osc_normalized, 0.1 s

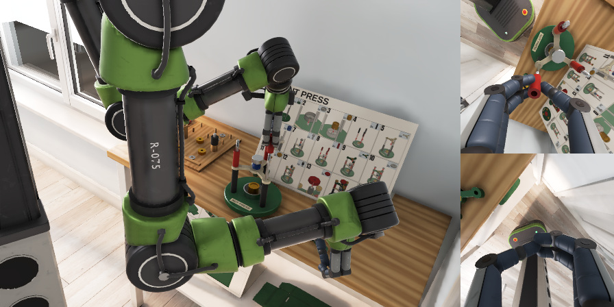R 422 -255 119, 0 0 -100, -28 -96 0, 0, tips 0 -4 128, 12 4 130, -12 5 130. L 498 59 239, -2 -6 -100, 70 71 -5, 6, tips 0 12 145, 12 -12 146, -12 -11 147. Base. Camera -88 -629 770, 47 70 -55, 85 -52 7

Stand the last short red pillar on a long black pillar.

[0.000, 0.000, 0.000, 0.000, 0.000, 0.000, 1.00, 0.000, 0.000, 0.000, 0.000, 0.000, 0.000, 0.000, 0.000, 0.000, 0.000, 0.001, -0.008, 0.000, 0.000, 0.000, 1.00, 0.000, 0.000, 0.000, 0.000, 0.000, 0.000, 0.000, 0.000, 0.000, 0.000, 0.000, 0.000]
